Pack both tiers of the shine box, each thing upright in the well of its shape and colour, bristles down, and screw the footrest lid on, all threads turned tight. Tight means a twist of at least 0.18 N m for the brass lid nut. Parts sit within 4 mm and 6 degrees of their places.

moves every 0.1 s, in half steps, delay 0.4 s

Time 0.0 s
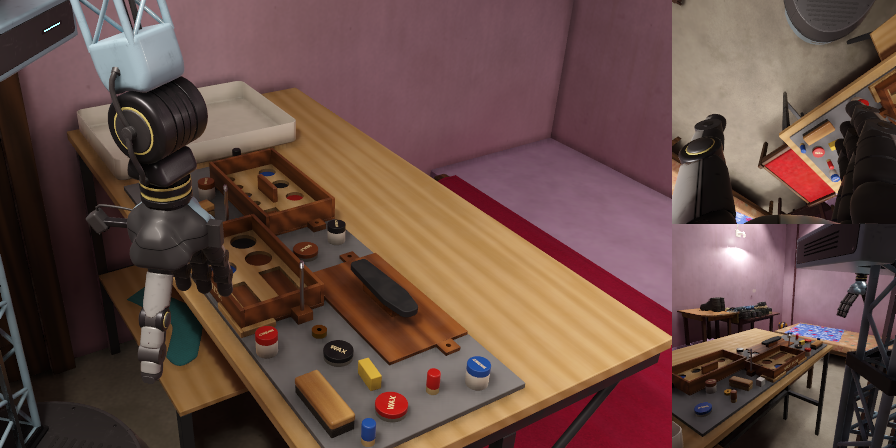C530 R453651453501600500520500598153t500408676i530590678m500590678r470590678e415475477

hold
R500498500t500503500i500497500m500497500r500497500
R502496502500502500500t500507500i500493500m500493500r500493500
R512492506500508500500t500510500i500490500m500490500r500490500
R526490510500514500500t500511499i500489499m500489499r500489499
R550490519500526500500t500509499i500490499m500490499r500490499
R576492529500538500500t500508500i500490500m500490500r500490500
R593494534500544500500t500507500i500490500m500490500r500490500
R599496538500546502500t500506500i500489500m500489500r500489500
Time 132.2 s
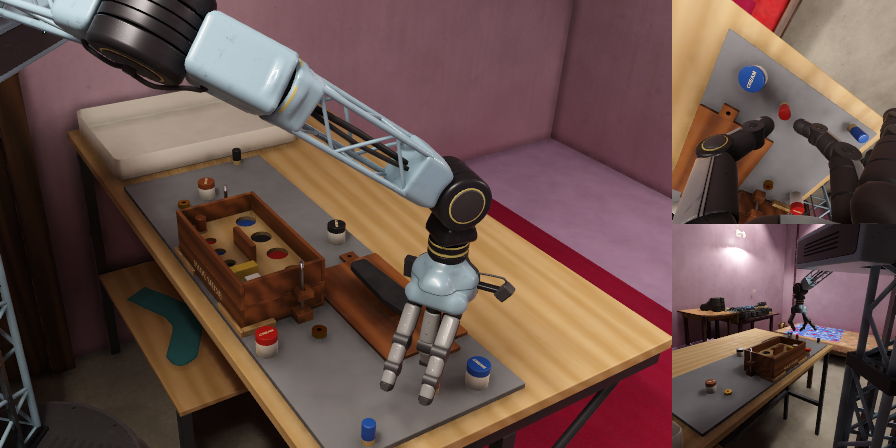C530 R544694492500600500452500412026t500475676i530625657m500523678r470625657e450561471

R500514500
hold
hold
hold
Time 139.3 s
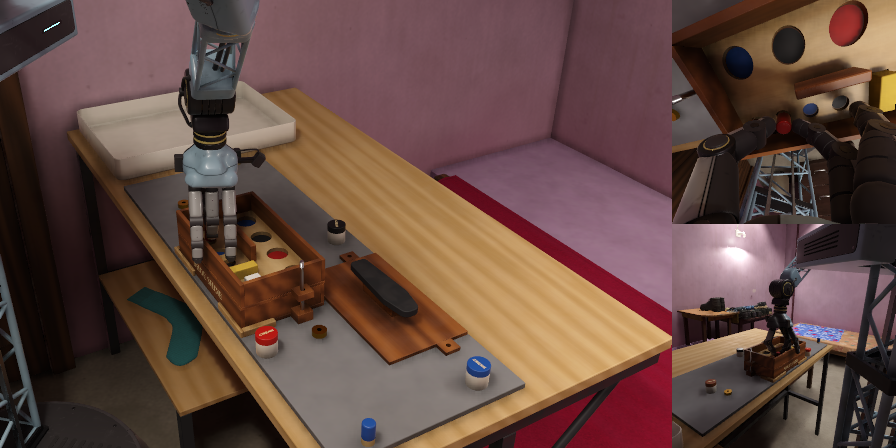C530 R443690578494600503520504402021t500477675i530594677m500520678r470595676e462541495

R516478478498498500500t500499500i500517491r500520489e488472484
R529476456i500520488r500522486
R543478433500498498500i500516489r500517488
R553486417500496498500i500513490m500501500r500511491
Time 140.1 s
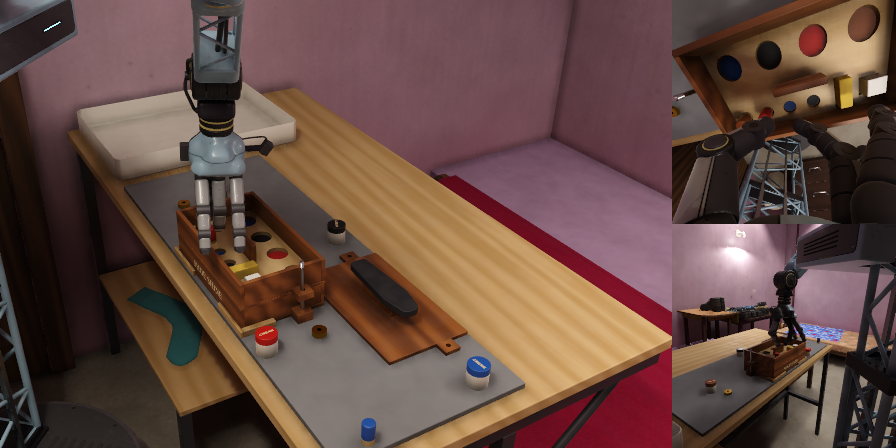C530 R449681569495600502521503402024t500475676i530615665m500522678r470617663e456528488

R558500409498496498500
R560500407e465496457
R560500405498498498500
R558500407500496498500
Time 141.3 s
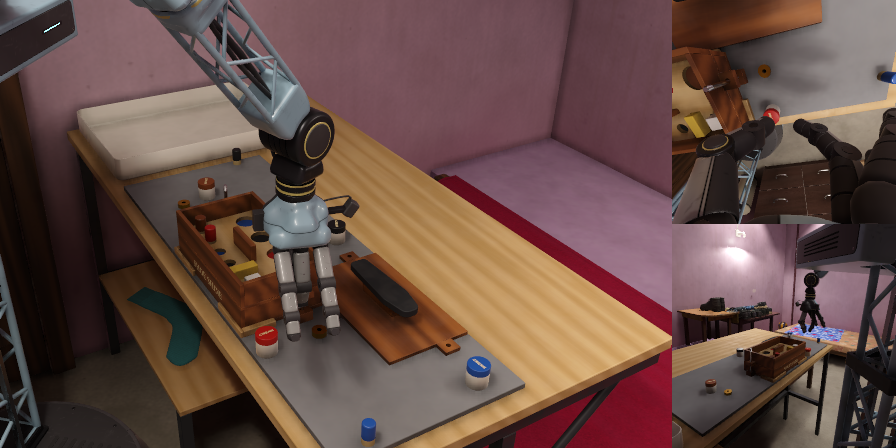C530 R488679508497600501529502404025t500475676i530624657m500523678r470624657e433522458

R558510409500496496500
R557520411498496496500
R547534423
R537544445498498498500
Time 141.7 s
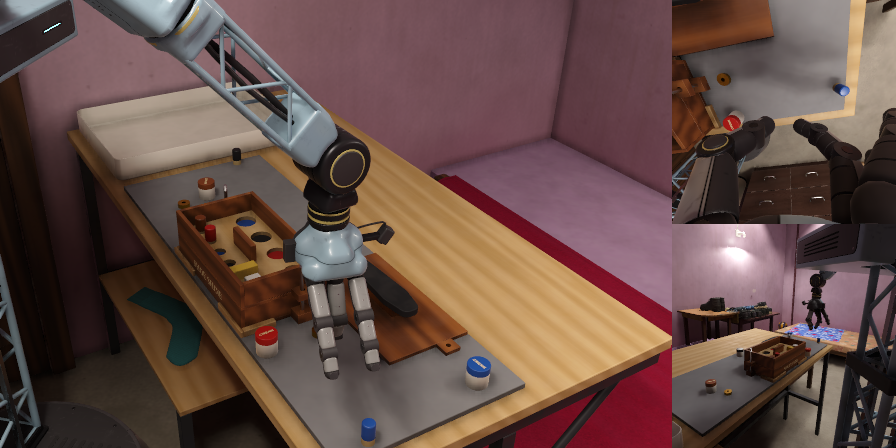C530 R501679488498600501532501405025t500475676i530624657m500523678r470624657e428529452

R523546466
R512540484498498496500
R504526494
R500512500
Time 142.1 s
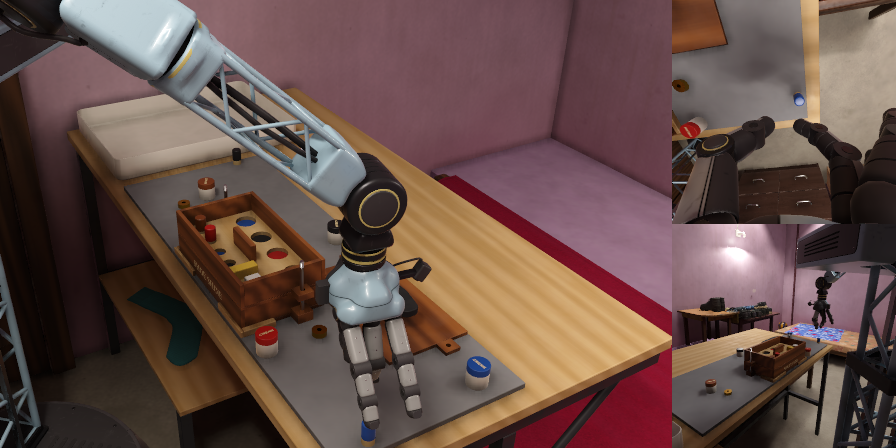C530 R512684469499600501534501406025t500475676i530624657m500523678r470624657e427540448

hold
hold
hold
hold
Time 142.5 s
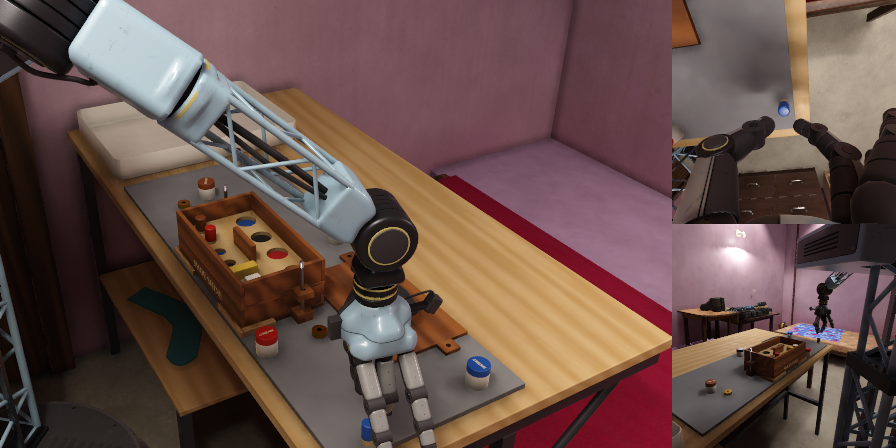C530 R516692464500600501535501406025t500475676i530624657m500523678r470624657e428549448

R502518502t500496500m500503500
R502536502
R500544500
R500542500
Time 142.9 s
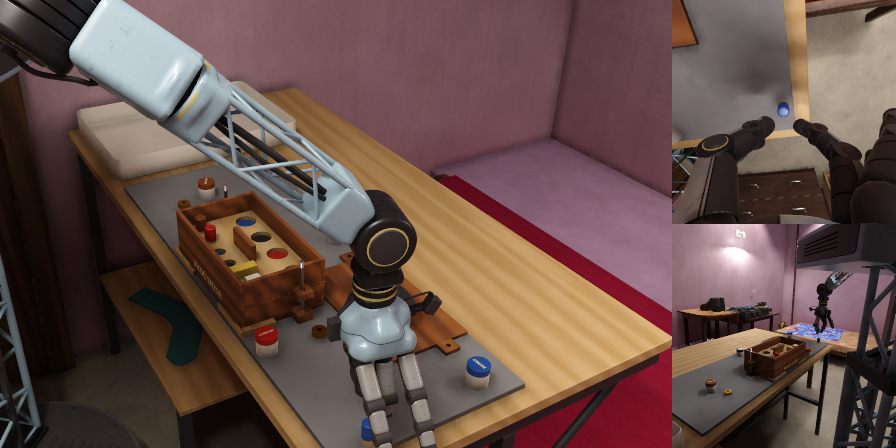C530 R516692464500600500535500406025t500475676i530624657m500523678r470624657e428549448

R500534500
R498524502
R500512500
R500502500
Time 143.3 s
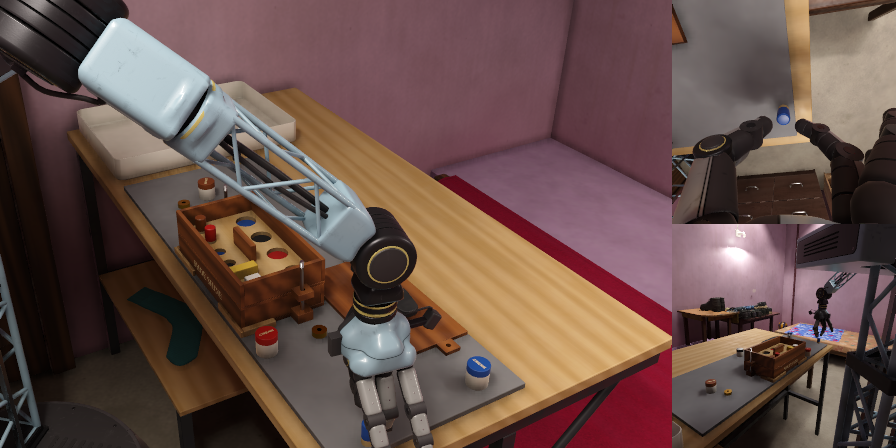C530 R516700464500600500535500406031t500472676i530624657m500526678r470624657e430554449

hold
hold
Rt500501500m500498500
Rt500505500m500495500
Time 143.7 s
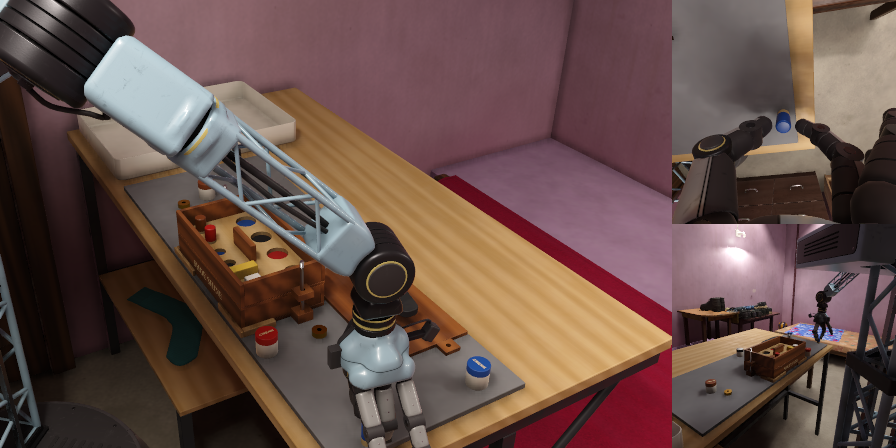C530 R516704464500600500535500406031t500471676i530624657m500526678r470624657e431558450

Rt500508500m500492500
Rt500511500m500494500
Rt500504500m500495500
Rt500499500m500498499
Rt500501499i500498502m500492497r500498502
Rt500506497i500493506m500488495r500494505
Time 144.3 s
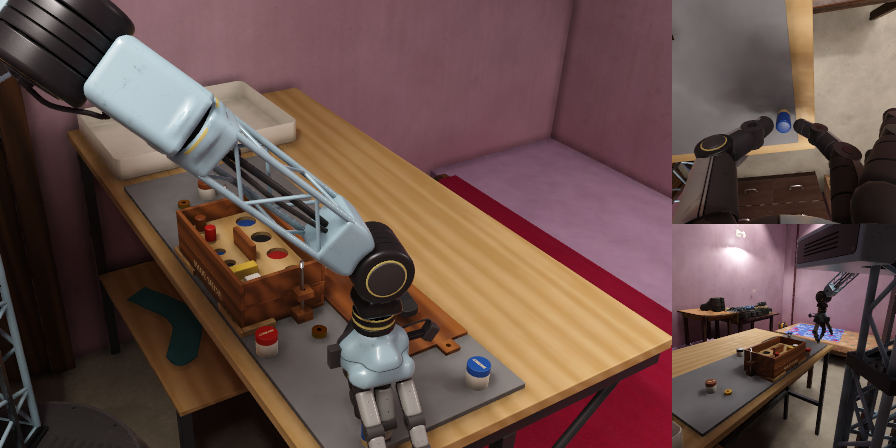C530 R516704464500600500535500406024t500475676i530624657m500522678r470624657e431558449

R500496500t500509496m500487495r500493506
R500474500500498500500t500509497i500492506r500492506
R498446502500496500500i500492506r500492506
R494420510498490502500i500492506r500492506
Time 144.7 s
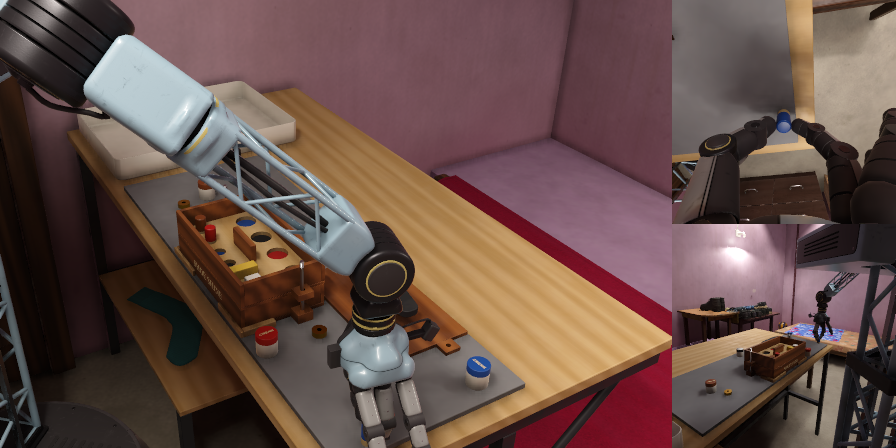C530 R516704464500600500535500406019t500477676i530624657m500520678r470624657e431558449

R486408520498486502500i500492505r500492505
R477408538500484502500i500492505r500492505
R465418555500482502500i500492505r500492505
R455440571500482502500i500492505r500492505
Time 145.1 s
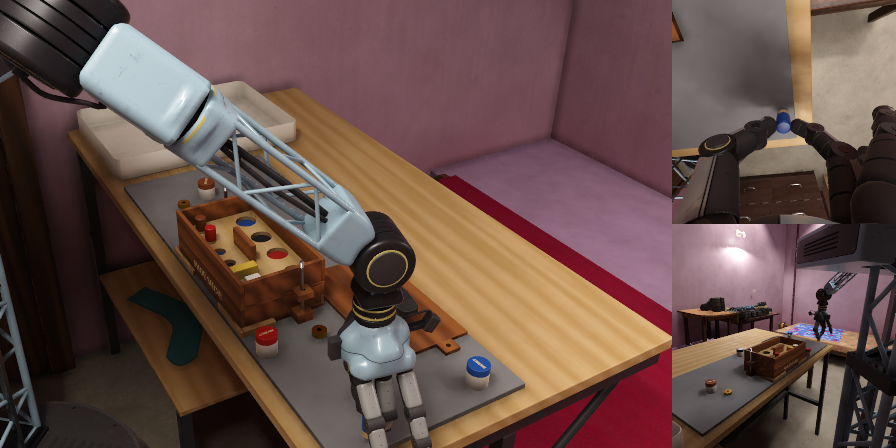C530 R516701464501600500536500407017t500478675i530616664m500518677r470616663e429553449

R447462583500482502500i500492504r500492505
R444480589500484504500i500495502m500488496r500493504
R444490591500484504500
R442498593500484502500i500496501
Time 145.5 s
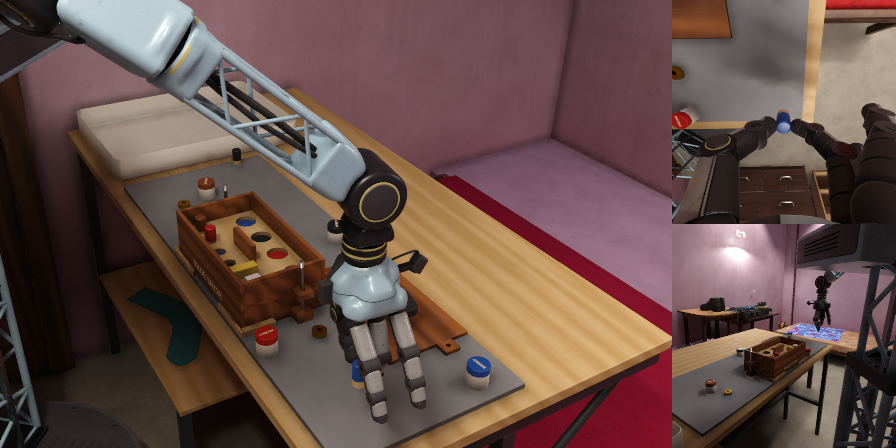C530 R511679472500600498547498412017t500478675i530606671m500518677r470606670e426536448

R442500591500482502500
R442500593500482504500
R444500591498484504500
R442500593498484502500
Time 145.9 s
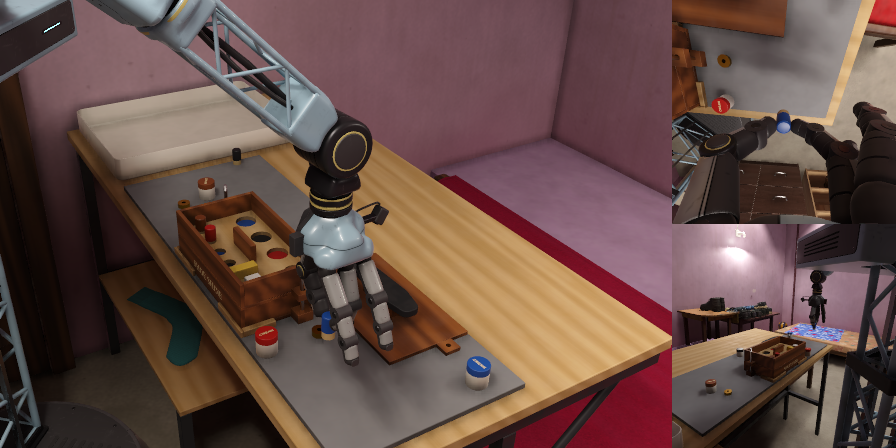C530 R499674490500600497558498419017t500479675i530598675m500518677r470598675e426525451

R442500591500484502500
R442500589500484502500
R442500591500482504500
R442500593500482504500
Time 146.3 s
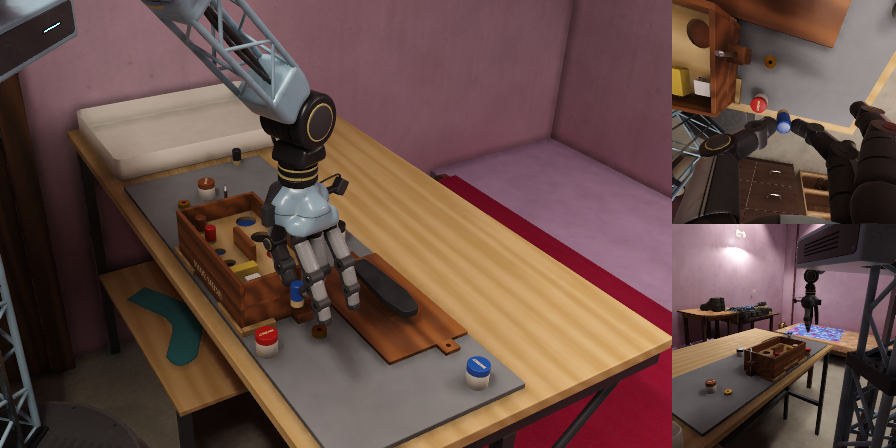C530 R488674508499600496567498426017t500479675i530594676m500518678r470597676e432519459

R442500591500484504500e539508545
R442500591500484502500e539512547
R442502591500484502500e543516555
R442506591500482504500e545522559
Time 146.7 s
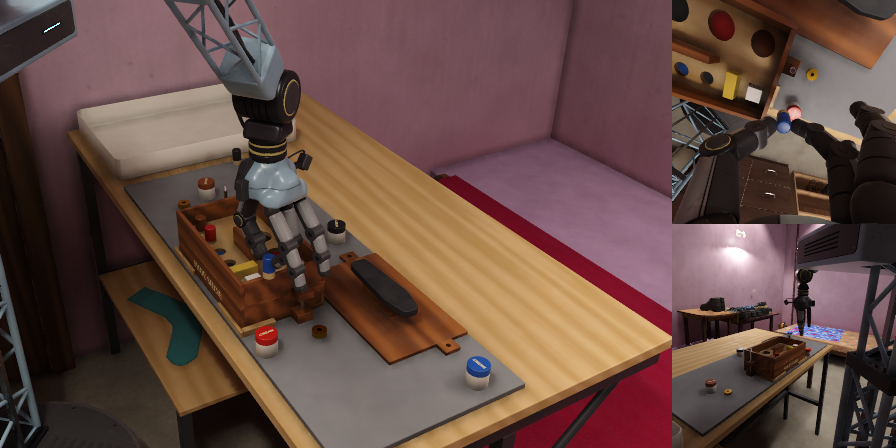C530 R474674530499600495577498437017t500479675i530594676m500518678r470597676e439516468

R444512589500482502500e545530559
R449522577500486502500e543540557
R459530563500488502500e539544551
R475532538500490502500e529542538
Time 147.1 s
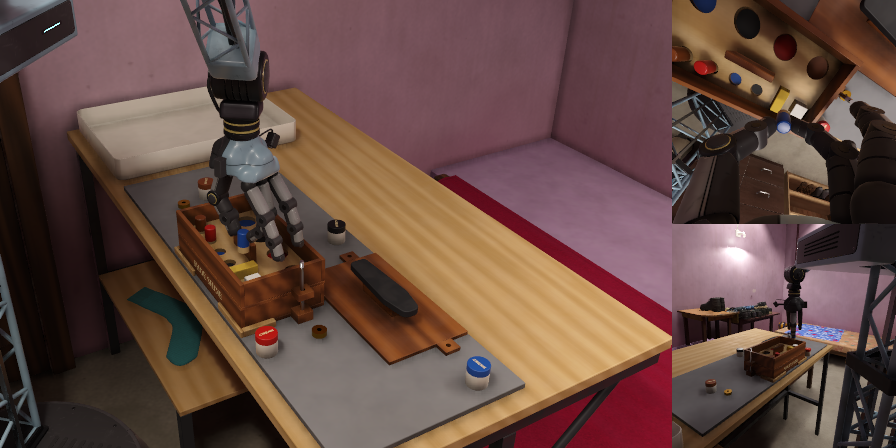C530 R461674550498600494585499447017t500479675i530594676m500518678r470597676e448518479

R486530520500494502500e518534522
R494528506e510528508
R498524500500498500500e506526504
R500514500e504514502
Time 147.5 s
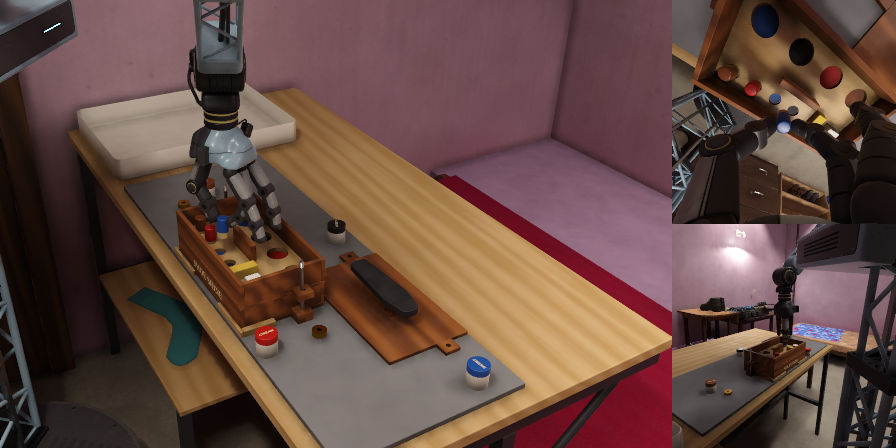C530 R451677566497600493590499456017t500479675i530594676m500518678r470597676e458526492

hold
hold
hold
hold
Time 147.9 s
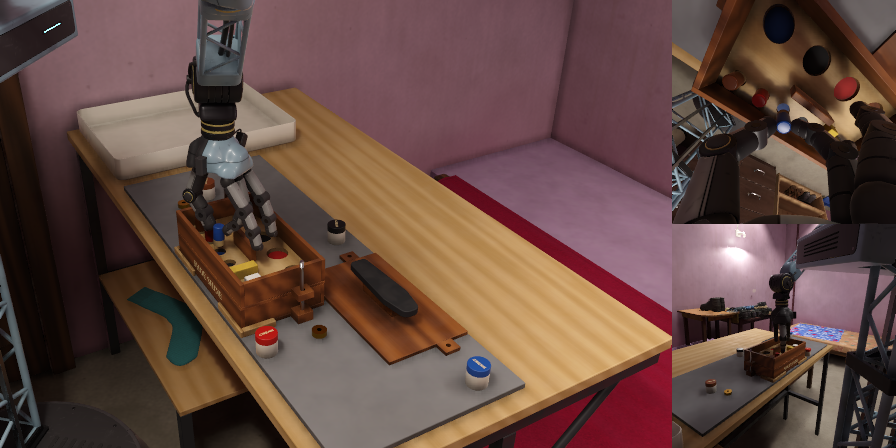C530 R448685570497600493592500460017t500479675i530594676m500518678r470597676e461533495

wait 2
R500508498502500500500
R500516498504500498500
R500518500
R500516500
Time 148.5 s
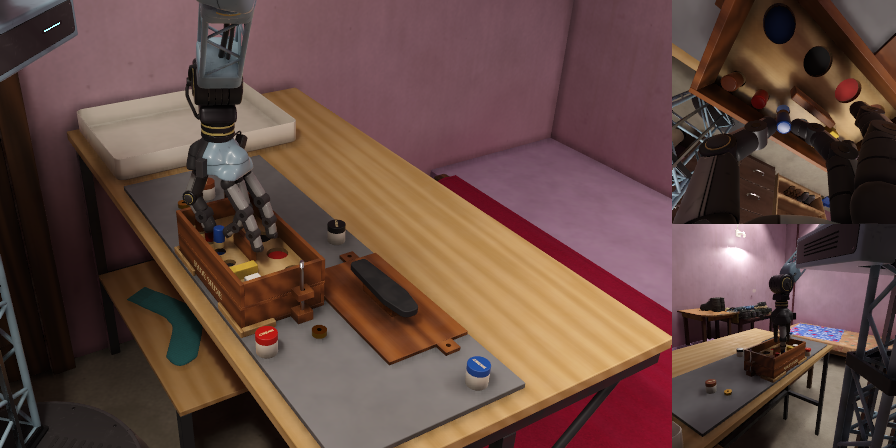C530 R448685570497600493592500460017t500479675i530594676m500518678r470597676e461533495

R500510500
hold
hold
hold
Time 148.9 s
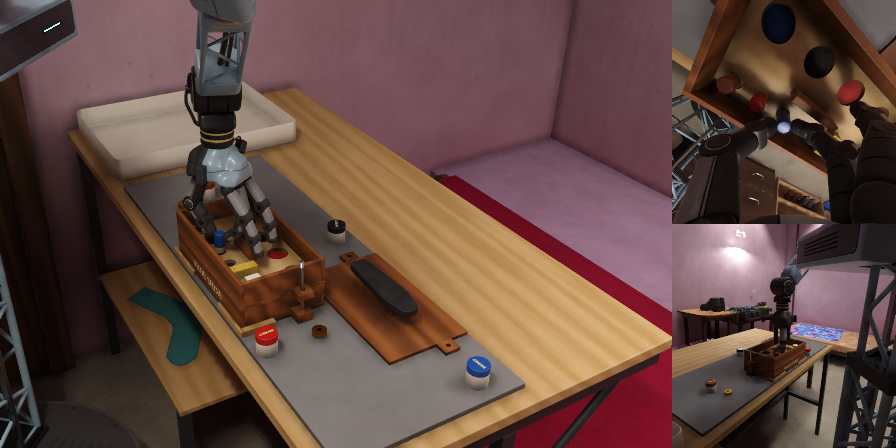C530 R448688570498600495592500460017t500479675i530594676m500518678r470597676e461536494

R500500500
hold
hold
Rt500504499m500494498
Rt500501500m500499500
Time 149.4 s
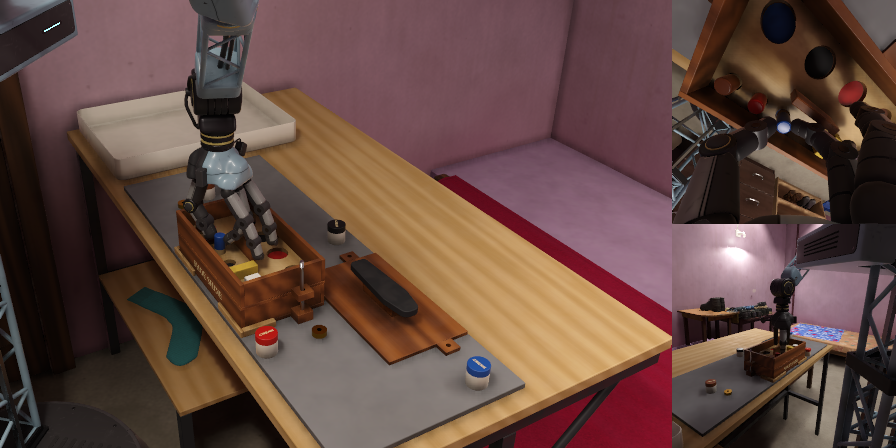C530 R448689570498600495592500460017t500479675i530594676m500518678r470597676e461537494

Rt500499500m500501500
hold
Rt500499500m500501500
Rt500498500i500502499m500501500r500502499
Rm500502500
hold
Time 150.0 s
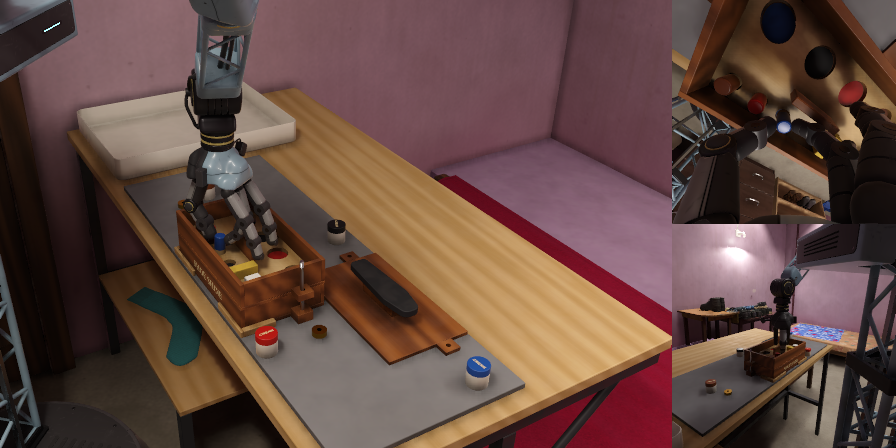C530 R448689570498600495592500460019t500478676i530594676m500520678r470597676e461537494

R500490500i500511494r500510494
R500472500i500519490r500516490
R500460504500498500500i500518490r500520487e492464498
R498460512500494502500i500517489r500516489e494468502
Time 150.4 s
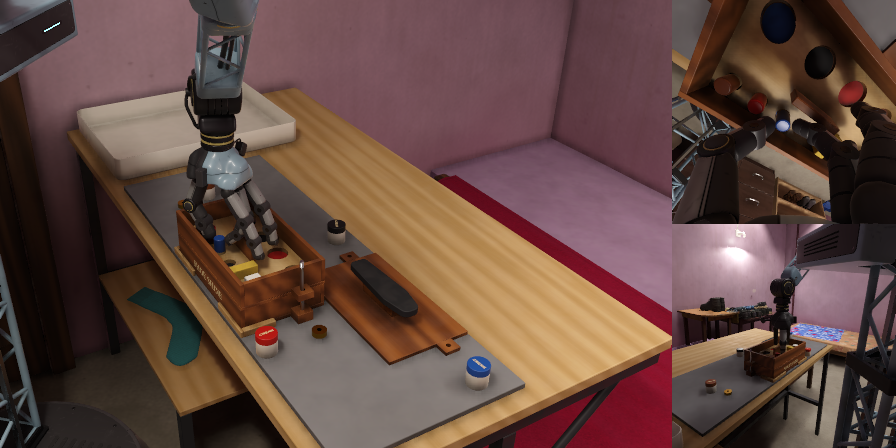C530 R448689570498600495592500460023t500476676i530596675m500522678r470598675e461537494

R497462532500490502500t500499500i500512491r500511491
R495464558502486500500r500506495
R495470580502484500500i500504496r500503497
R494480594502482502500i500502498r500505496e525502578
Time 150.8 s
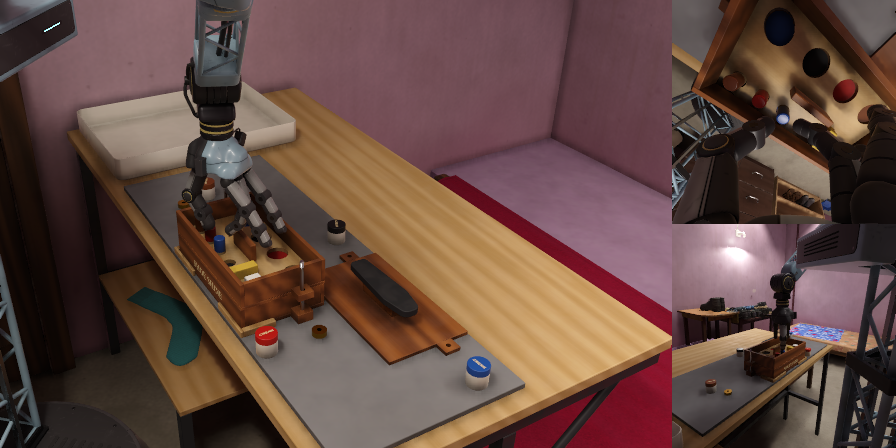C530 R448683571498600495592500461024t500475676i530613666m500522678r470616665e460532494

R494488604502480502500r500503497e529514582
R492496606502480500500e528520592
R492500606502480500500i500504496e526522590
R492500604502480500500i500504496e520522590
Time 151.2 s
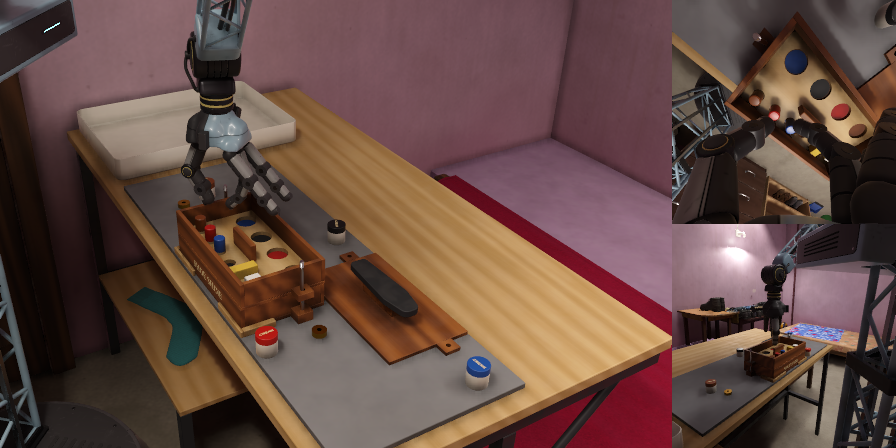C530 R448676582498600495595500470025t500475676i530623658m500522678r470622660e462527503

R494498604502480500500m500501500e516520590
R492500604502480500500i500505496e511522588
R492500606502480500500e508522590
R492500604502480500500i500503497e504522588
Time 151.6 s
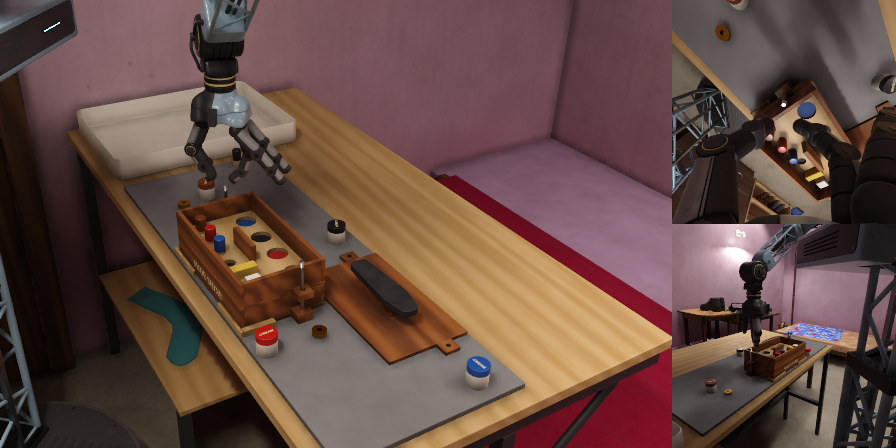C530 R446675608498600496599502487025t500475676i530622660m500522678r470624657e468531522

R494498604504480498500e499522586
R494498606504480498500e497520582
R492500604502480500500e493522586
R492500604502480500500e491528582
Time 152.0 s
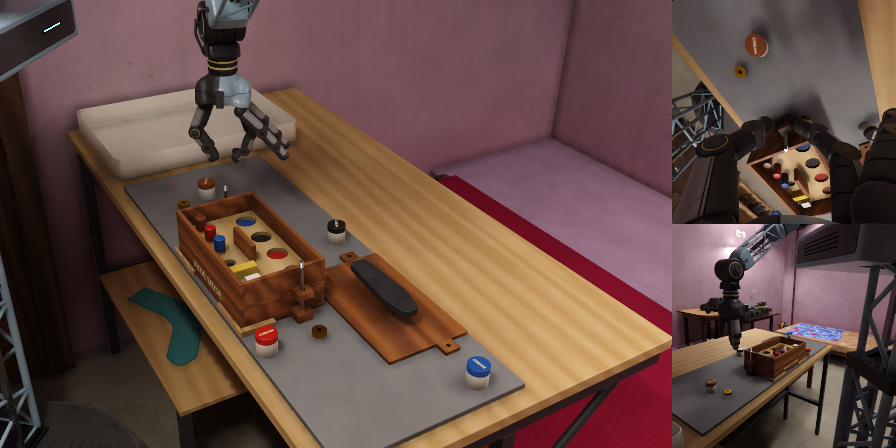C530 R444675628498600496600502500025t500475676i530624657m500523678r470625657e471535543

R492500606504480498500
R492500604504480498500
R492502604502480498500
R492508604502480498500
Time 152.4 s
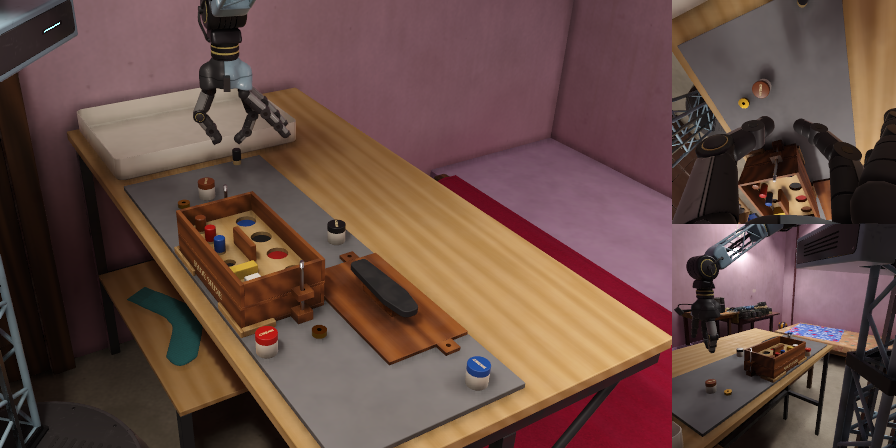C530 R443675651499600497599502516026t500475676i530625656m500523678r470625657e470540562

R494522600502482500500
R496536594504482500500
R495550574504482498500
R495558550504484498500
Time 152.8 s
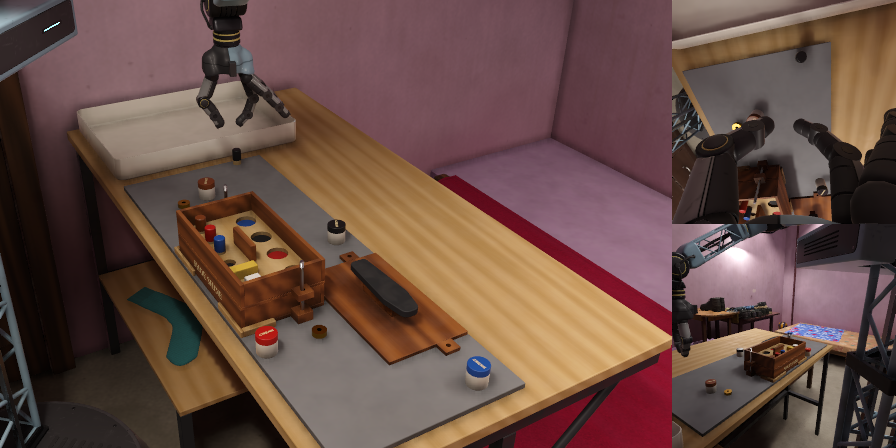C530 R441676678499600498594501533026t500475676i530625656m500523678r470625657e467546581

R498554528504488498500
R500544510502492498500
R500528502502494498500
R500512498
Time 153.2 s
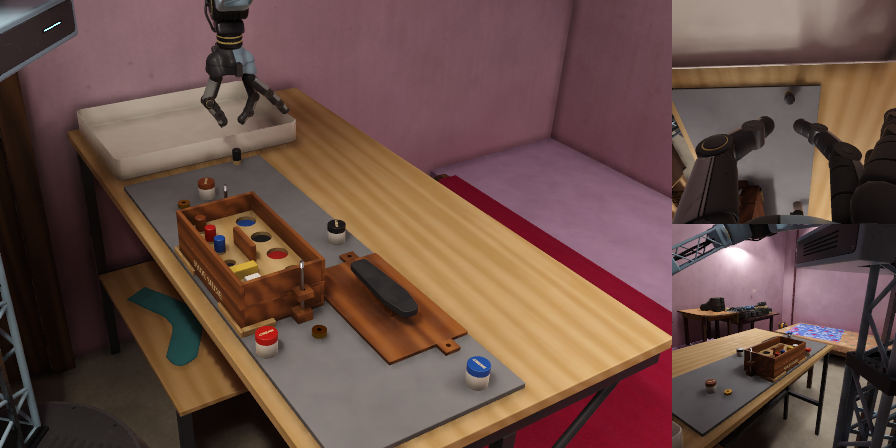C530 R440684696499600499589502546026t500475676i530625656m500523678r470625657e461556597

hold
hold
hold
hold
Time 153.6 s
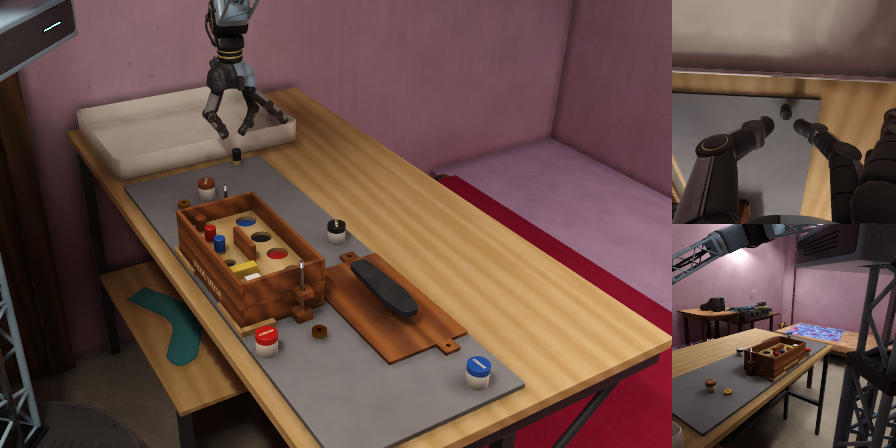C530 R439693699500600499586501551026t500475676i530625656m500523678r470625657e458564602

R506516498t500497500m500503500
R510534496
R508544498
R504540498
R500532498
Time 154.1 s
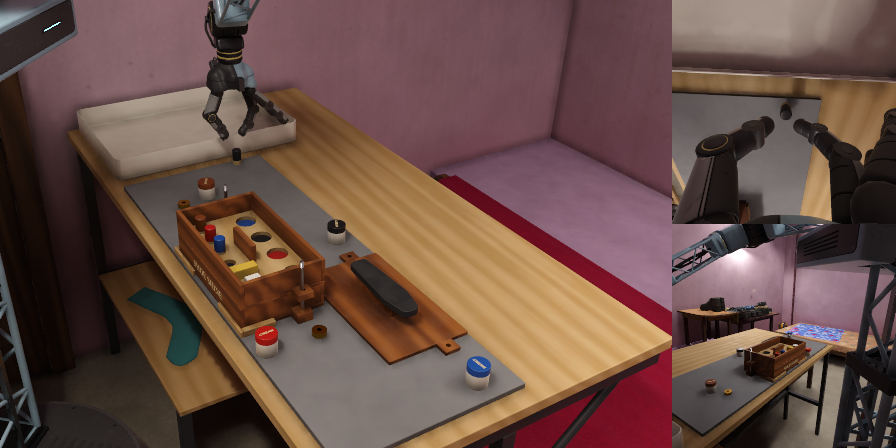C530 R439693699500600500586500551026t500475676i530625656m500523678r470625657e458564602

R498524498
R500514500
hold
hold
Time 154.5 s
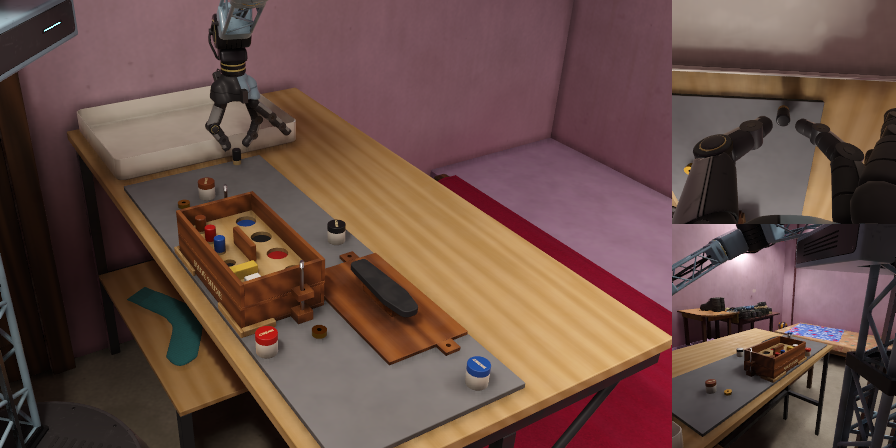C530 R441701698500600500586501551031t500472676i530625656m500526678r470625657e457569603

hold
Rt500503500m500496500
Rt500507500m500493500
Rt500510500m500490500
